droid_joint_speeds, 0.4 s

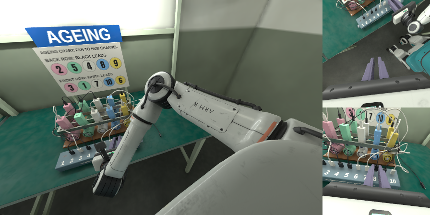R joints 89 -8 -130 99 -146 93 -40, 511 -6 78, 85 -18 -49, -21 -98 0, 15. L joints 119 67 -84 120 117 -111 25, 329 292 340, 0 0 -100, -56 -83 0, 14. Torso joints 389. Base. Head -31 42. Camera 141 -43 565, 63 -39 -67, -52 -85 0

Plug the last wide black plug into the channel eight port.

[-0.04, 0.00, -0.04, -0.05, -0.03, -0.04, 0.01, 1.00, 0.00, 0.00, 0.00, 0.00, 0.00, 0.00, 0.00, 0.89, 0.000, 0.000, 0.000, 0.000, 0.00, 0.00]
